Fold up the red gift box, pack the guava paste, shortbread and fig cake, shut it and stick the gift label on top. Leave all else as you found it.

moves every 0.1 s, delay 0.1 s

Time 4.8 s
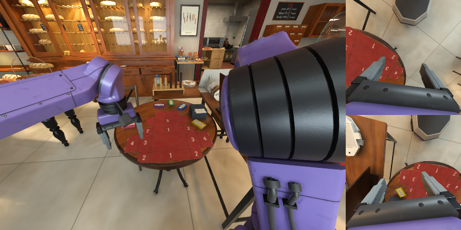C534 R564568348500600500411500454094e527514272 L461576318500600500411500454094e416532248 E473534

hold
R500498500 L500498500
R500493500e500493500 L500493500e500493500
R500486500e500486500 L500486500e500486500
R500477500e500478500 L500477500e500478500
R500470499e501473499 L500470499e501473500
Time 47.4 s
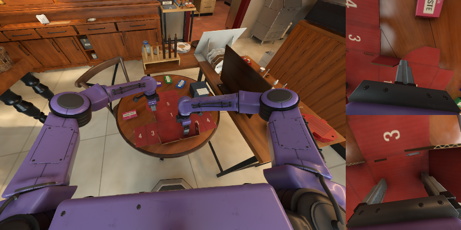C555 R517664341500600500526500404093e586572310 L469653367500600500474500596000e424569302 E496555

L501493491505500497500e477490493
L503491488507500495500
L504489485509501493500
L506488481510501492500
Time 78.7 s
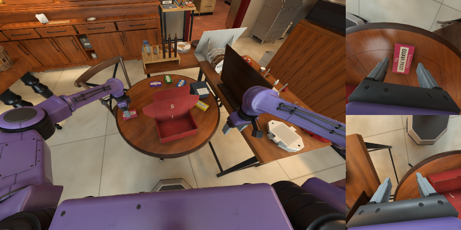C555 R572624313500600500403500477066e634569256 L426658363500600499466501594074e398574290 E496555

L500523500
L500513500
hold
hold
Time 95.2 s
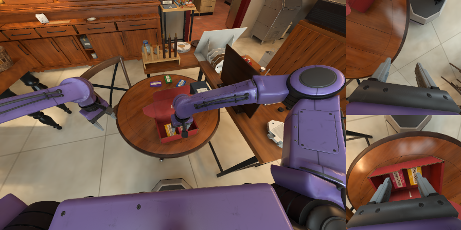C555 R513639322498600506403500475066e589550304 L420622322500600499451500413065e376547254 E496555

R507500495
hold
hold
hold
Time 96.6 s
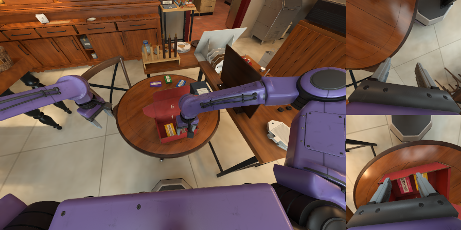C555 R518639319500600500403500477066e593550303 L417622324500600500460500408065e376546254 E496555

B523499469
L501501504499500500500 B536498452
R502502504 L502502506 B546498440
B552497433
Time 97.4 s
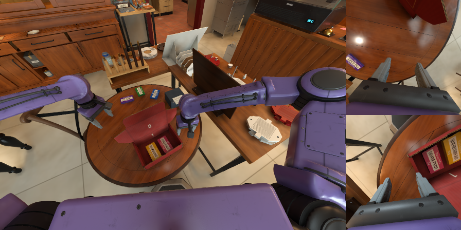C555 R518639319500600500403500477066e595550303 L418622324500600500460500408065e377546259 E496555

L500499499 B536498453
B525499468
L499498496 B512499486
R498498497 L498498495
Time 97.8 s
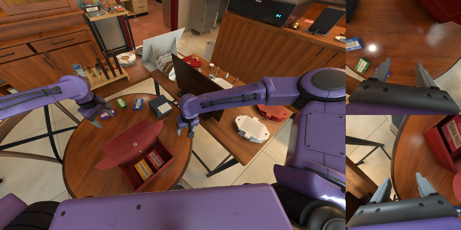C555 R518640319500600499403500477066e593550301 L418622324500600499460499408065e376546253 E496555

R498498497
hold
hold
hold
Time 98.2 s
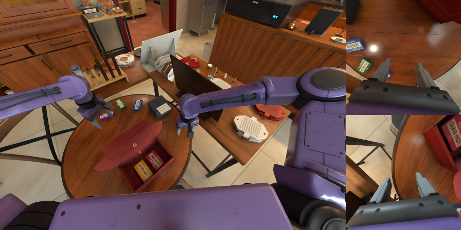C555 R518639320500600500403500477066e593550303 L418622324500600500460500408065e377546254 E496555

hold
hold
hold
hold
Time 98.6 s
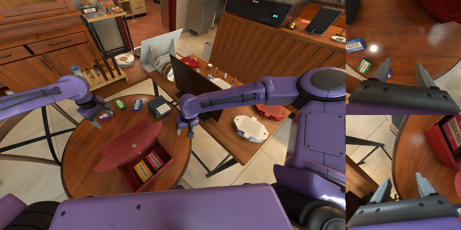C555 R518639319500600500403500477066e593550303 L417622324500600500460500408065e376546254 E496555

hold
L486509518500487500500
L471518535500473500500
L458526550500462500500e514500531
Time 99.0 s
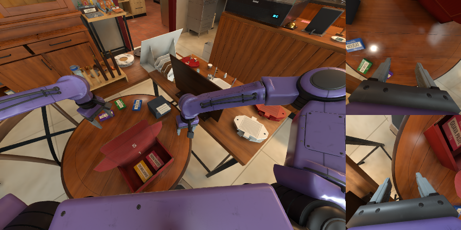C555 R518639319500600500403500477066e593550303 L416623326500600500465500406065e377546256 E496555

L452530557500457500500e518504539
L451531559501455500500e520510542
L450531559501455501500e524514546
L450530559501455501500e527521548
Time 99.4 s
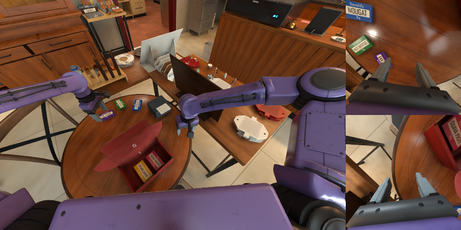C555 R518639319500600500403500477066e593550302 L404630340501600499503499400065e382547265 E496555

L453528557501457501500e529528547
L466521543502468501500e523524536
L481513526502481501500
L492505511
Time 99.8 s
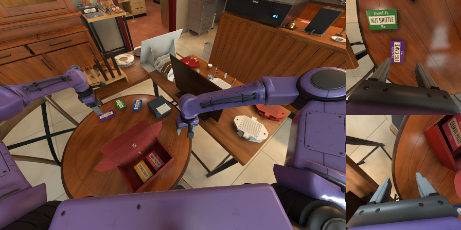C555 R518639319500600500403500477066e593550303 L389639357500600498546498411065e390554279 E496555

hold
L499500501501499500500
L500500501
hold
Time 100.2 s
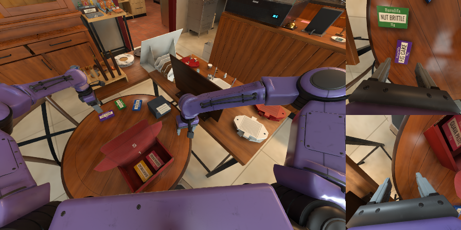C555 R518639319500600500403500477066e593550303 L387640360500600500552500415065e391555282 E496555

L500502500500500500508
L500515501
L500529502500499500500
L501542503
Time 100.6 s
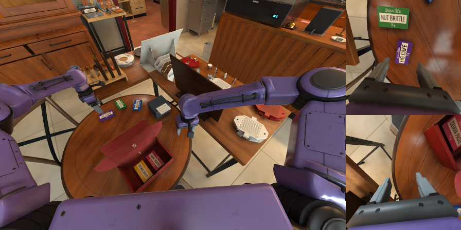C555 R518639319500600500403500477066e593550303 L387642360500600500553500415073e392557283 E496555

L501546504
L501545502500499500500
L501540501
L500532500
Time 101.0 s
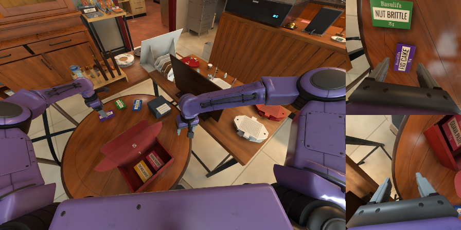C555 R518639319500600500403500477066e593550302 L387656361500600500554500416073e395564287 E496555

L500523500e502516502
L500514500
hold
hold
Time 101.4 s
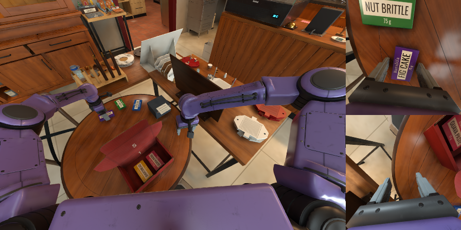C555 R518639319500600500403500477066e593550302 L387663361500600500554500416073e395568288 E496555

L500500500
hold
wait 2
L500500500500500500478
hold
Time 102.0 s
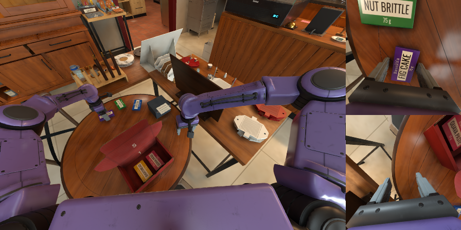C555 R518639319500600500403500477066e593550303 L387663361500600500554500416073e395568288 E496555

hold
hold
R502500498 L500498500
R514500489 L500489500
R529500478 L500476500
